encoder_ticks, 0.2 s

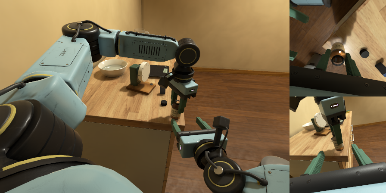R joints 100 -10 -123 104 -11 -51 -54, 376 255 70, 49 84 -22, 87 -50 0, 74. L joints 109 64 -110 108 96 -84 30, 425 339 59, 2 1 -100, 23 97 2, 39. Torso joints 219. Camera 73 71 399, 49 66 -57, 81 -59 0
3187,1934,653,3233,1918,1467,1431,74,3289,2771,791,3276,3138,1091,2384,39,219

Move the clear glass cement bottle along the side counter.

3182,1933,653,3228,1914,1469,1430,74,3288,2771,791,3275,3138,1091,2384,29,220
